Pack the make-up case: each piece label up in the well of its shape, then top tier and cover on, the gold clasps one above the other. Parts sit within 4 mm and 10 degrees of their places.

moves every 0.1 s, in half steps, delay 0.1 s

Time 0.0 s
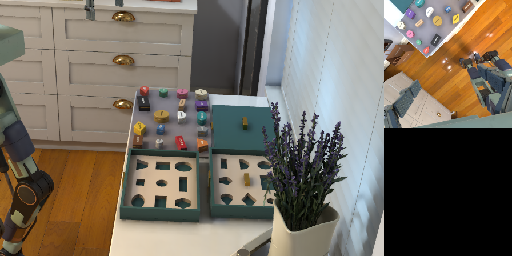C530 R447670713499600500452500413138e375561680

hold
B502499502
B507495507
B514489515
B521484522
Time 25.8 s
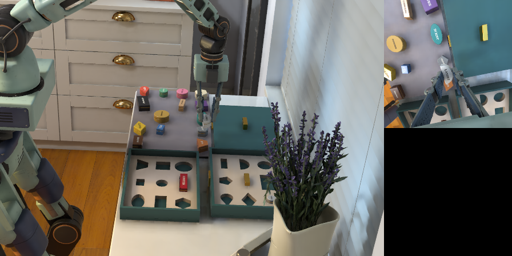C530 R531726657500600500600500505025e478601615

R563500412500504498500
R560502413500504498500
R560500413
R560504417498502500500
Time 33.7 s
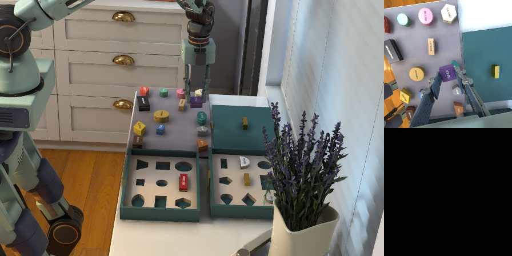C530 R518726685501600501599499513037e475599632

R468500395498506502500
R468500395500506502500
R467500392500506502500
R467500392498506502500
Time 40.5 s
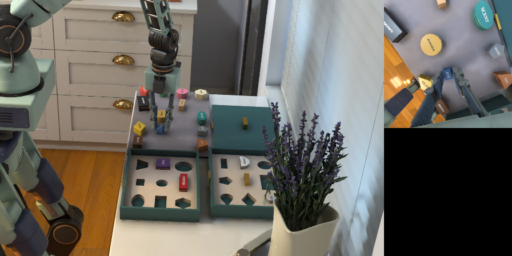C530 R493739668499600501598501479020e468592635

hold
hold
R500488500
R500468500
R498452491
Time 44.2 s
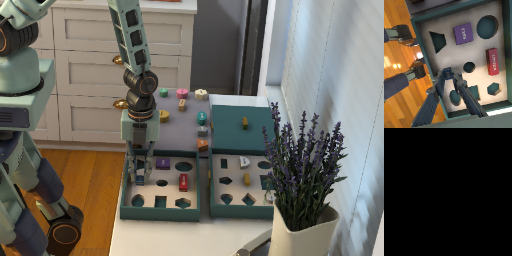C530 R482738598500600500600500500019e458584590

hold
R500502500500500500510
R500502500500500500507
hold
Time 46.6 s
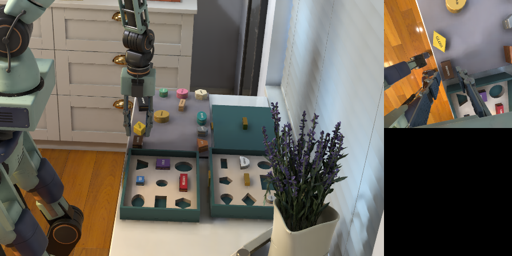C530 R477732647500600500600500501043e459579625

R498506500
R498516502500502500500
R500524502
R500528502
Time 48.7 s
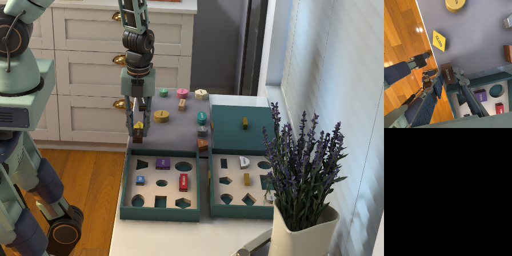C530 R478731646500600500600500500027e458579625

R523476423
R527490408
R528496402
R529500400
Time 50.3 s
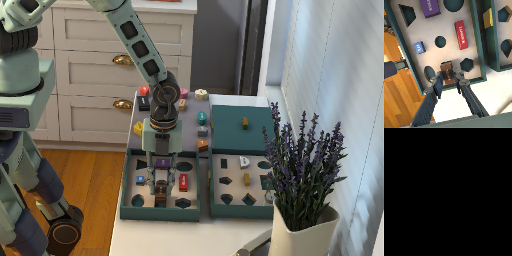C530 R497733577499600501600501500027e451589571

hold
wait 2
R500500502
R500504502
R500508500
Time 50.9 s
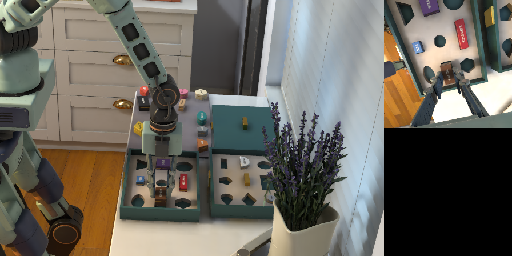C530 R497734577500600501600500500027e452589571

R502510500
R502510500
R500508500
R500508500
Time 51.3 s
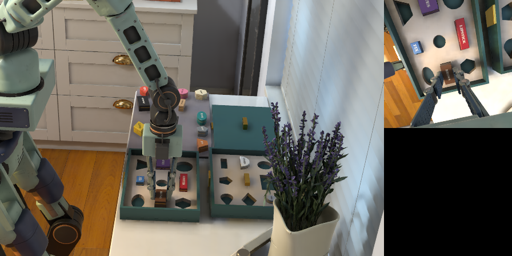C530 R497736577500600501600500500027e453590571

R500508500
R500510500
R500510500
R500506500
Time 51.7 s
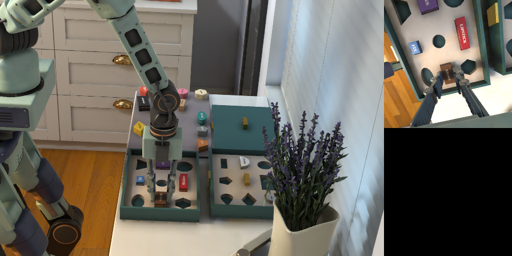C530 R497738577499600501600501500027e454591571

hold
hold
R500500500498500500510
R500500500498500500507
hold
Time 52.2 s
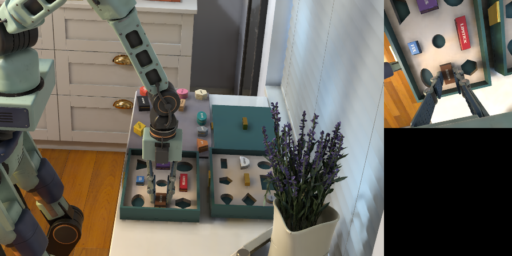C530 R497739577500600500600500500032e455592572

hold
R498490500
R500472500
R497460512500500500516
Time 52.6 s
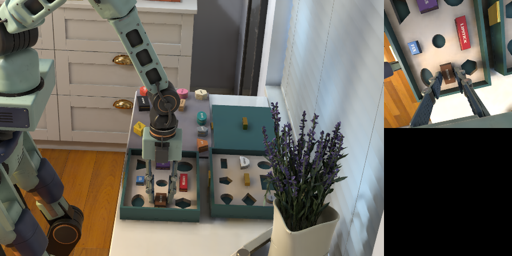C530 R497737577500600500600500500034e453590572

R495460530
R492472556502498500500
R487486585502496500500
R486496601500496500500
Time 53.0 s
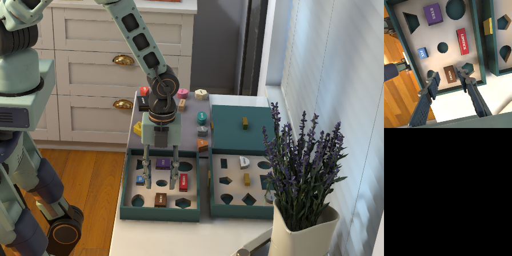C530 R495730586500600500600500501051e452584579

R484500607500496500500
R482500609
R484500609502496500500
R484500609500494500500
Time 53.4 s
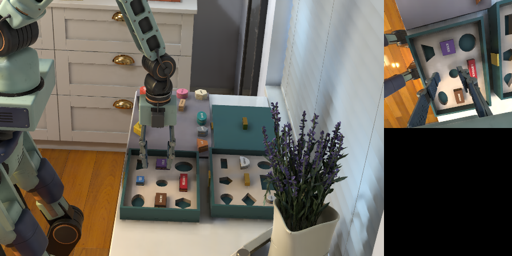C530 R492729609500600500600500504051e456581595

R481500611
R481500611502496500500
R484500607502494500500
R484500607502494500500
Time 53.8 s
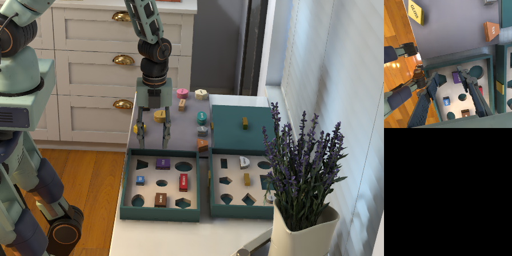C530 R488729633500600500600500507051e459580612

R482500607502494500500
R482500609
R482500609500496500500
R482500609500494500500
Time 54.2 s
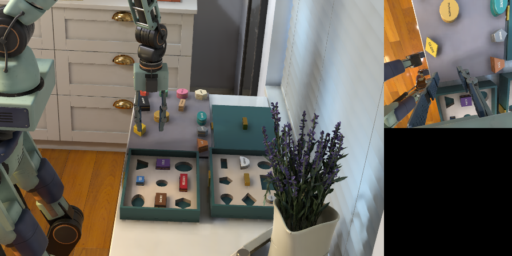C530 R485729656500600500599500511051e460581627

R483500605502494500500e509518551
R484500607502496500500
R484500607502496500500
R482500609502496500500
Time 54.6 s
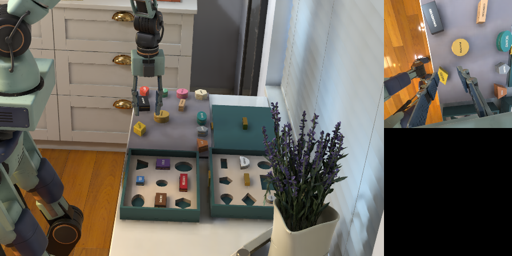C530 R482729679500600499599500515051e462585639

R482500607502496500500
R484502599
R487504587500498500500
R490510563
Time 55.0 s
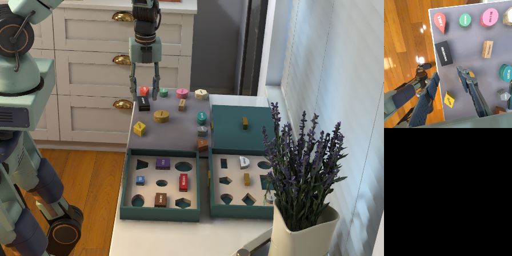C530 R479730699500600500599500517051e462590649

R494516536502498498500
R499514514
hold
hold
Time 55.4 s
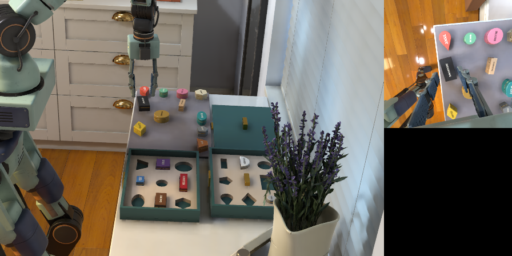C530 R477732709500600500598500518051e462594655

R500500500
hold
R500506500
R502516500
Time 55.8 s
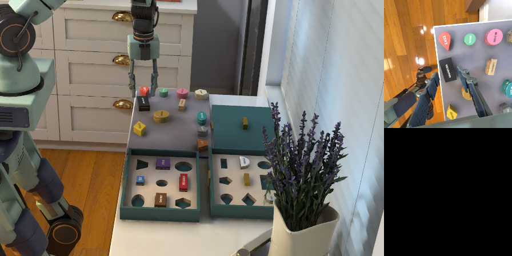C530 R477733709500600500598500518051e462594655

R502524500
R500528498
R500524498
R500516500
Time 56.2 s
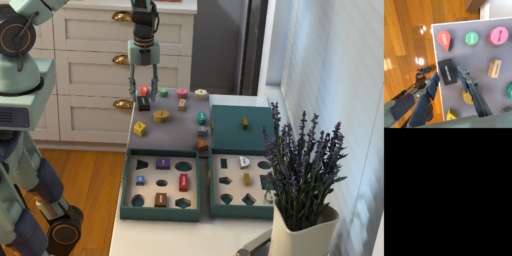C530 R478738709500600500598500518051e463598658

hold
hold
R500500500500500500480
R500500500
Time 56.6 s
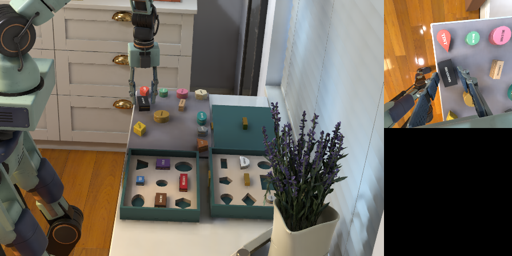C530 R478739709500600500598500518049e464598658

hold
hold
hold
hold
R500496500
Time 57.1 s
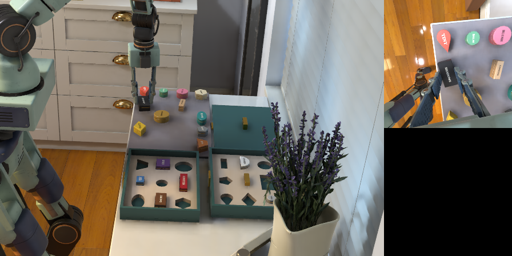C530 R478739709500600500598500518035e464598658

R500480500
R500460498
R509448488
R522448474
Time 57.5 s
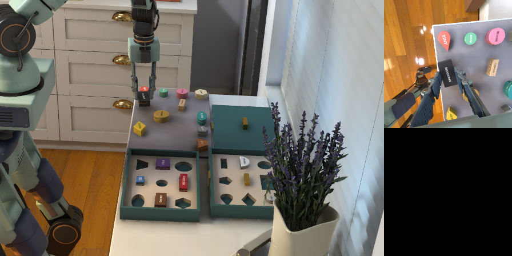C530 R478733708501600501598499518035e462595656

R543462452500502502500
R560480432
R569494421500504502500
R572498418500504500500
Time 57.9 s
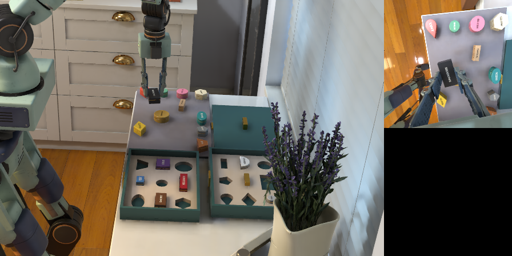C530 R490726694500600500599500516035e465590642

R571500420500504498500
R574500418498504498500
R574500418498504500500
R571500420498504500500
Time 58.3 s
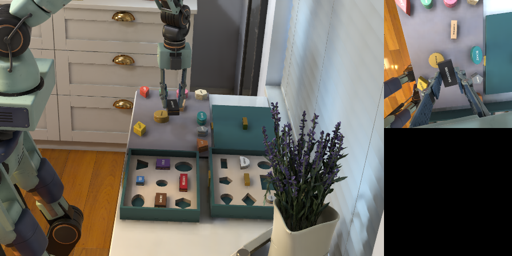C530 R505726677500600500599500514035e469591630

R572500418498504500500
R571500420500504498500
R572500418500506500500
R572500416500506500500
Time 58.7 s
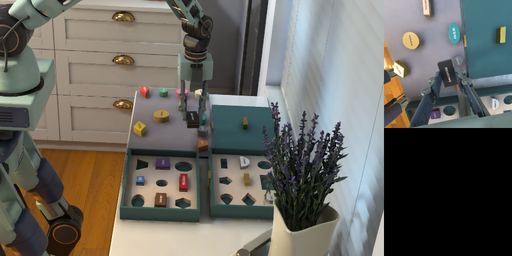C530 R521726659500600500599500510035e473595618

R569500419500504498500
R572500416498504498500
R571498420498506500500e517534453
R571500420e516538454
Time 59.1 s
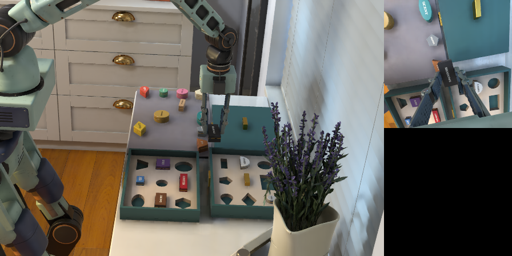C530 R536726641500600500600500507035e477601607

R572500416500504498500
R569500419500504498500
R572498418498506498500
R572500418
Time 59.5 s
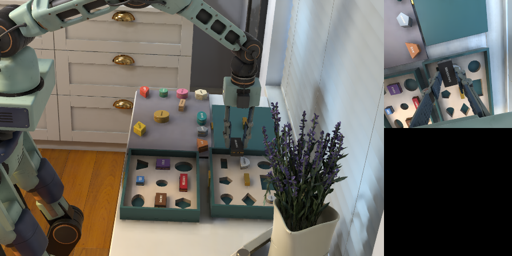C530 R551726623500600500600500503035e481610599

R572502418498504500500
R566506423
R558516433500502498500
R544528450498502498500
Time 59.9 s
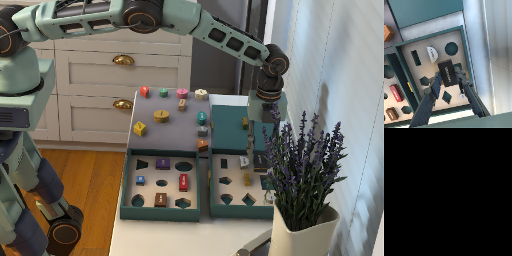C530 R564727608499600500600501502035e484621597

R527532471498502498500
R510528492
R502514498
hold
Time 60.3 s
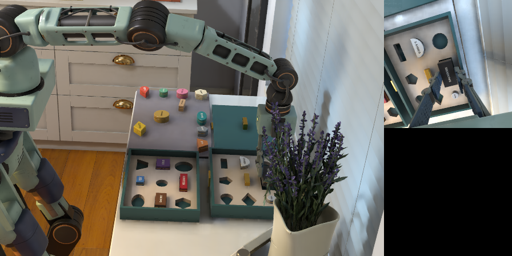C530 R569733603500600500600500501035e487632597

hold
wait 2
R500502500
R500506500
R502508502
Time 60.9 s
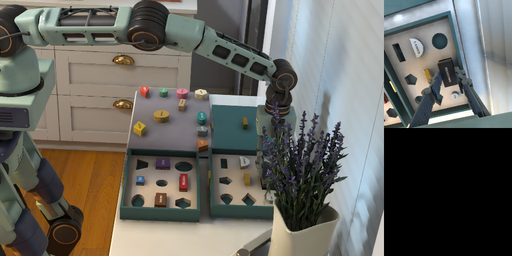C530 R569734603500600500600500501035e487633597

R502508502
R500510500
R500510500
R500508500
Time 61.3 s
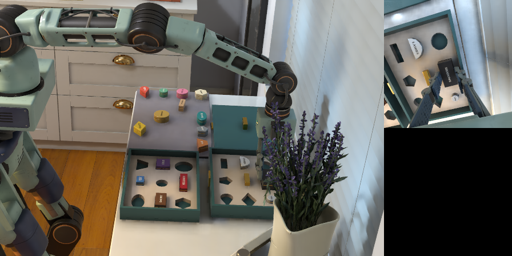C530 R569736603500600500600500501035e487634597

R500508500
R500510500
R500510500
hold
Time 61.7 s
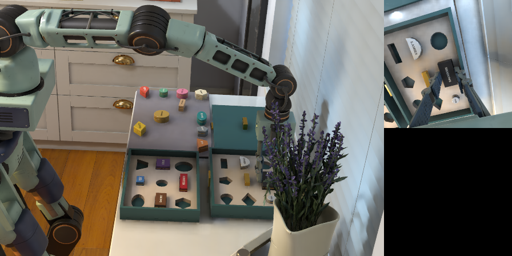C530 R569738603500600500600500501035e488636597

hold
R500502500500500500510
R500502500500500500505
hold
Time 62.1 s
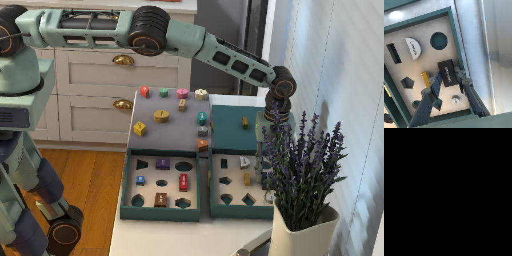C530 R569738603500600500600500501041e488636597

hold
R502496500
R502480500
R499462504500500500508
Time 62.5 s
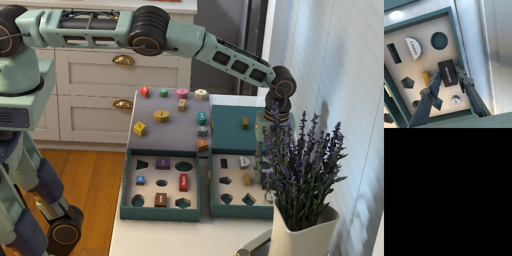C530 R569737603500600500600500501040e487634597

R485462521
R470472542500498500500
R455482566500494500500
R444490584500492502500
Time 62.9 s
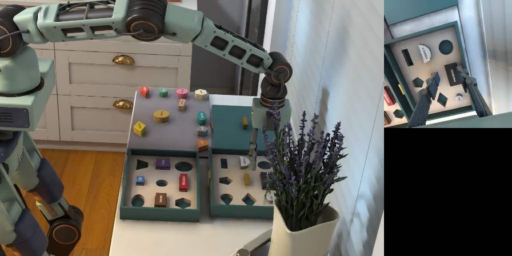C530 R563730611501600500600499503048e485622598

R438498595500492502500
R437500597502492500500
R436500592502490500500e488460526
R439500591500490502500e491470531
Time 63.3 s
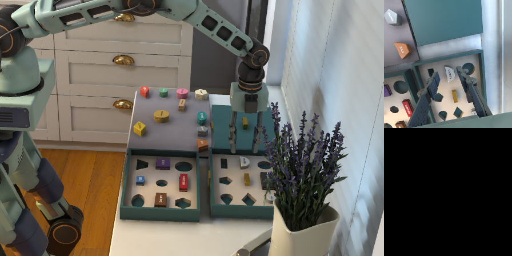C530 R550730632501600500600499509048e482611604

R438500593500490502500
R438500595502490502500
R436500594502492500500
R436502592500492500500
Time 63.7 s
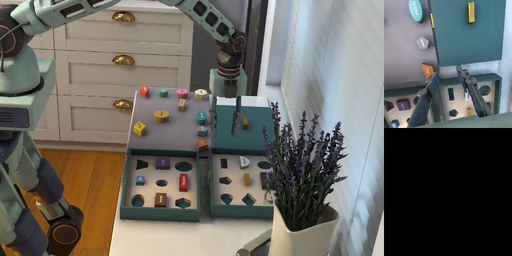C530 R536730652501600500599499516048e480605614

R445502582500494502500
R454506568502496502500
R470512544502496500500
R484516525
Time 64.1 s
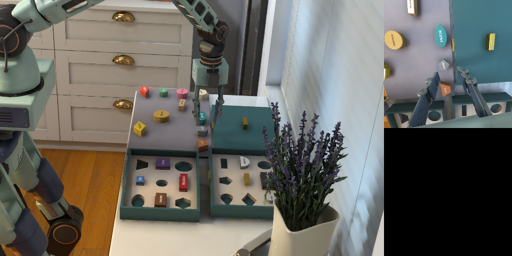C530 R527731667500600500598500520048e478603623

R493512511
hold
hold
R500510498
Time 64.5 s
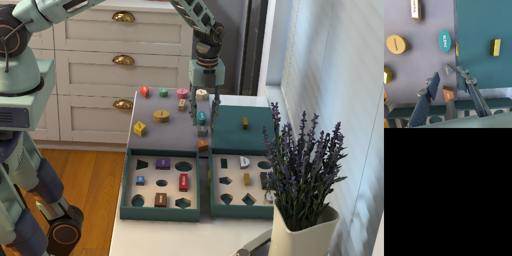C530 R526733668500600500598500520048e478603623

R498520500500502502500
R498528500
R500528500
R500520500
